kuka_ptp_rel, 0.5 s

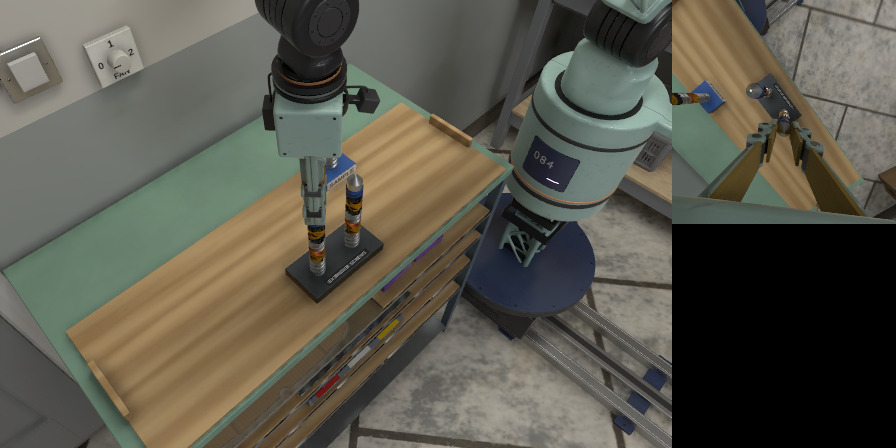R joints 9 31 93 0 55 -144, 810 -122 225, 0 0 -100, 71 71 0, 26. Torso joints 86. Camera 1145 269 858, -42 -43 -80, -72 69 0

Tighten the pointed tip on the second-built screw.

PTP_REL {A1 0.04, A2 0.03, A3 -0.05, A4 0.14, A5 0.04, A6 43.60}
GRIP(0.0)
